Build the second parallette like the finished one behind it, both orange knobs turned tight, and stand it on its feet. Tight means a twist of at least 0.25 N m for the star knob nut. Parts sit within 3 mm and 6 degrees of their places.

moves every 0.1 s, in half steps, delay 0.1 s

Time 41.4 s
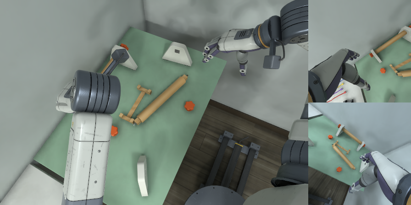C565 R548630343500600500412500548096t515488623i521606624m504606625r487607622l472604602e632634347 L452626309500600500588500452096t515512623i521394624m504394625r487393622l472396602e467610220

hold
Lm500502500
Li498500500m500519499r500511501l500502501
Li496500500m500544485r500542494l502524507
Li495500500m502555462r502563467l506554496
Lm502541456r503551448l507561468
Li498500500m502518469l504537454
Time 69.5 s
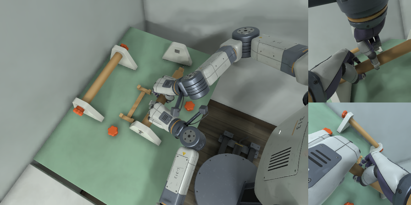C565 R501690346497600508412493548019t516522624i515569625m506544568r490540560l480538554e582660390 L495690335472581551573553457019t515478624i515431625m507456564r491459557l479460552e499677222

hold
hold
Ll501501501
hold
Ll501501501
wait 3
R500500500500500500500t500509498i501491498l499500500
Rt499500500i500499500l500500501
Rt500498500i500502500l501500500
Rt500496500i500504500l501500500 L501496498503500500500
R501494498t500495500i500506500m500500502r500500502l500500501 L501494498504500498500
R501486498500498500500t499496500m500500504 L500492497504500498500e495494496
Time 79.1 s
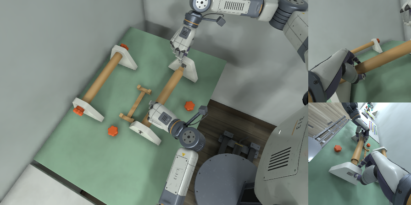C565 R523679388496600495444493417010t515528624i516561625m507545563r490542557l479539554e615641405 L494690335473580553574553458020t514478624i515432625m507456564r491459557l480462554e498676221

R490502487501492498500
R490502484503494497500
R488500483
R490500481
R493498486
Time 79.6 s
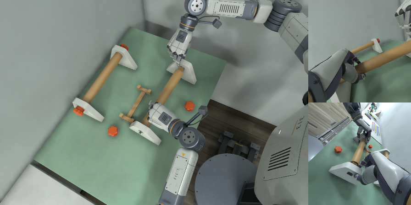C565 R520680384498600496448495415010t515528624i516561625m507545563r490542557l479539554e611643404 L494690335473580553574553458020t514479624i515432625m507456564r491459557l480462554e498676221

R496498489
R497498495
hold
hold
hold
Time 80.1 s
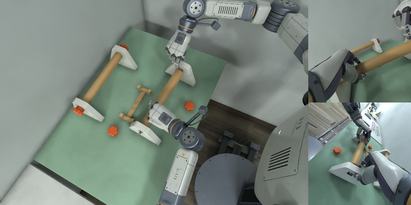C565 R519680383498600496448495415010t515528624i516561625m507545563r490542557l479539554e610643404 L494690335473580553574553458020t514479624i515432625m507456564r491459557l480462554e498676221

hold
R498498493
R496500489
R493502486498500499500
R492506488497500497500 L501500498500500497500
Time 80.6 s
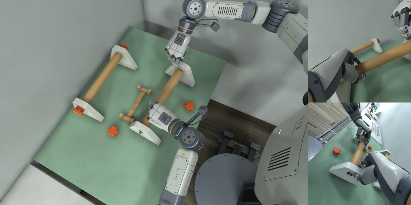C565 R518681381498600495448495415010t515528624i516561625m507545563r490542557l479539554e609644404 L494690335473580553574553458020t514479624i515432625m507456564r491459557l480462554e498676221

R494512492497500495500 L500502500
R497518497497500495500 L500504500
R499518502497500495500 L501504498498500499500
R499516502497500495500 L501502498
R500508500498500496500 L501500498498500499500
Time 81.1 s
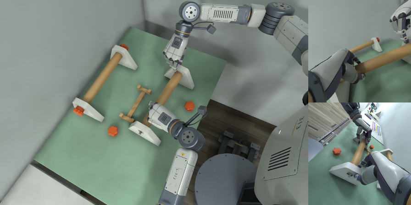C565 R517685380502600492447495415010t515528624i516561625m507545563r490542557l479539554e606646403 L494691335474581552575551458020t514479624i515432625m507456564r491459557l480462554e499676221

hold
hold
hold
Re497514495
Re495530488 L500496500
Re493540484
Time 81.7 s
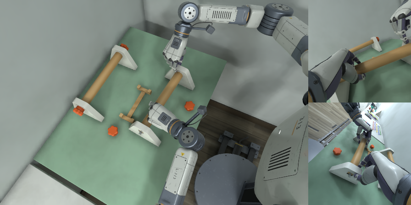C565 R517685380503600492447495415010t515528624i516561625m507545563r490542557l479539554e606649402 L494691335475582552575550458020t514479624i515432625m507456564r491459557l480462554e499676221

Re490542481
Re488542480
Re487542479
hold
hold
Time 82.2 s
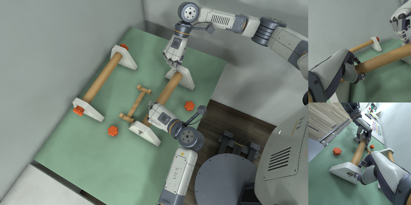C565 R517685380503600492447495415010t515528624i516561625m507545563r490542557l479539554e603658397 L494691335475582552575550458020t513479624i515432625m507456564r491459557l480462554e498676221

hold
R501502498t502513497i502487496l500499501 Lt502487497i502511497l500500501
R501502498500502500500t500503499i500497499l500499500 L501496498500502500500t500497500i500503500l500500501
Rt500499500i500502500l500501500 Lt500502500i500498500l501500500
R500500500500500500500t500497500i500504500l500501500 L501496498500500500500t500503500i500496500l501500500
R500494500500498500500t501494500i500508500m500500501r500500501 L502494494500498500500t500505500i500493500m500500501r500500501
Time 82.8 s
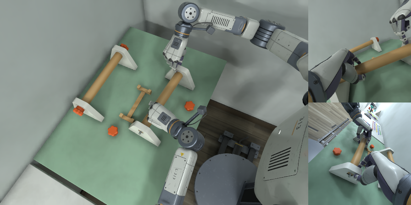C565 R517685380503600492447495416013t514526624i516563625m507545563r490542557l479539554e603658397 L495690335475582552575550457023t513481625i515430625m507456564r491459557l479462554e498676221

R500488500t501481500i500520500m500499505r500498503l500500503 L505488491t501512499i500486500m500501505r500501504l500500502
R500480497500504500500i499519500m500499506r500498506 L506472487497498495500t501509500m500500506r500501503l499499504
R502474491501510498500t500490500m500500506r500499505l500500503 L500456484493494489500m500500506r499501506e483478512
R509474476501520498500m500500506r500499503l500500503e522502502 L478452489482488480500t501501500m500500506l500500503
R516480459503534500500i500501500m500500505r500500502 L451462496471482469500t501499500r500499503
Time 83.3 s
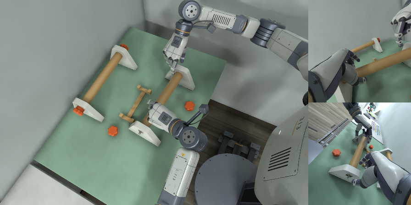C565 R518681379503600492443496418040t515509625i515584625m507544569r490540563l478539557e605657398 L495684332477584549579545458040t514492624i515416625m507456570r490460562l478461557e495672223

R521494440503550500500r500500502l501500502 L415486506463478457500r500500502l501500502
R527502426504560498500m500500502r500500502 L389508510458476453500r500500502
R529508418504564498500r500500502 L376524509458474453500l500500501e475448562
R530510413504568498500 L374532505460472454500e480444569
R529516418503570500500 L384538490465468466500
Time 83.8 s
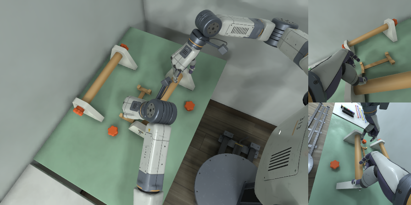C565 R524680362502600495411499454040t515509625i515584625m507544574r490540565l479539559e619659398 L470684333507599515595498469039t515491624i515416625m507456574r490460566l479461560e488660240

R527524426503570500500e499542476 L399546472474462484500
R520538441503570500500e484562463 L421552451482456506500
R513552456503570500500 L441554436488454524500
R505558478506562499500 L463542444493464528500
R502560491506554499500 L478530461495474522500
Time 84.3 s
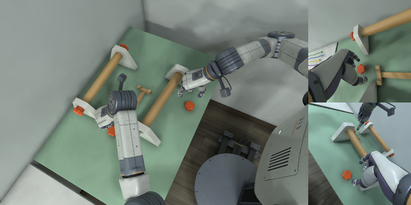C565 R529690346500600498401500514040t515509625i515584625m507544574r490540566l479539559e616673389 L449696322508600501600492506039t515491624i515416625m507456574r490460566l479461560e488659241

R501552498503542500500 L490516481497486513500
R500536503501528498500 L497506495
R500518503501514498500
R500506500
hold
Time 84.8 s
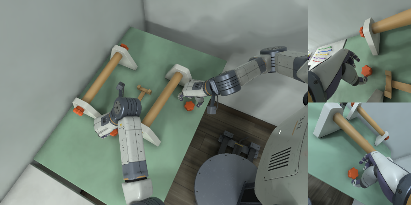C565 R530699346500600500408501540040t515509625i515584625m507544574r490540566l479539559e616680383 L446699318500600500599500515039t515491624i515416625m507456574r490460566l479461560e489661240

hold
hold
L500500500
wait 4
R499502502 L500502500
hold
hold
hold
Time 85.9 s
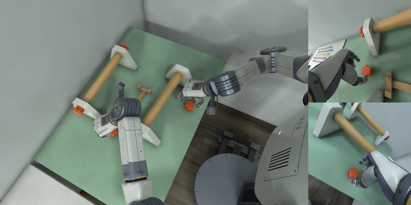C565 R529700346500600500408500540040t515509625i515584625m507544574r490540566l479539559e616680383 L446699318500600500599500515039t515491624i515416625m507456574r490460566l479461560e489661240

R500510500t500504500i500495500 L502510501t500495500i500506500
R502518501502498501500 L503520503
R503528503i500495500 L503530503501500498500i500506500
R502530501t500503500i500495500 L502532501t500496500i500505500
R500528500t500503500i500495500 L500530500i500505500
R500520500t500504500i500495500 L500522500t500497500i500505500
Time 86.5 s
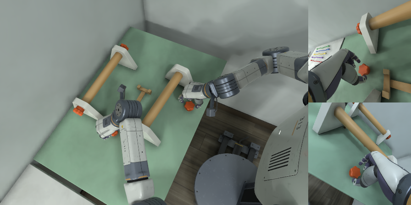C565 R530705346500600500408500539032t515514625i515577626m507544574r490540566l479539559e619680382 L447705318500600500599500515030t515485624i515424625m507456574r490460566l479461560e491664240

R500512500t500504500i500494500 L500510500t500496500i500504500
Rt500504500i500495500 L500504500500502500500t500496500i500504500
Rt500505500i500494500 L500500500500500500500t500496500i500504500
R500500500500498500500t500505500i500494500 L500500500500498500500t500501500i501500500
Rt500504499i500496499 Lt500493499i501506499r500499499l500500499
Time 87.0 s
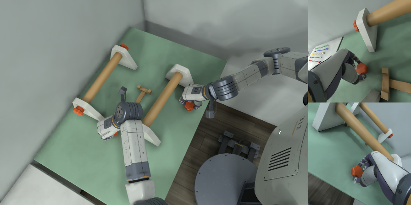C565 R530708346500600500408500539024t515518625i515571626m507544574r490540566l479539559e620680382 L447708318501600500599499515024t515481624i515429625m507456574r490460566l479461560e491664241

R500500500500500500500t501511498i502489497m500500498r500501498l500500498 Lt501486497i502513497m500500497r500500497l501500497
Rt501518496i502483495m500500497r500500497 Lt502481496i502518496
Rt501519496i502482495m500500497l501500497 Lm500500497r500500497l501499497
Rt501520496i502481495m500500497r500500497 Lt502482496i502518495m500500497r500500497l501499497
Ri503481495m500500497r500500497l501501498 Lm500500497r500500497
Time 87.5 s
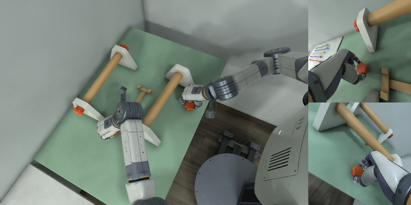C565 R530708346500600500408500539022t515520624i514569625m507544571r490540563l479539557e620680382 L447708318501600500599499515021t515479624i516430625m507456571r490460562l479461556e491664241

Rm500500497r500500497l500500498 Lm500500497r500500497l500500498
R500494500m500500497r500500497l500500498 L500496500t501481496m500500497r500499497l500500498
R500484500497502500500 L501486498e494490495
R499466504492504501500m500500497r500501497l500501498 L504478495504500495500m500500497r500499498l500499498
R500446513483508502500 L508472491512496489500
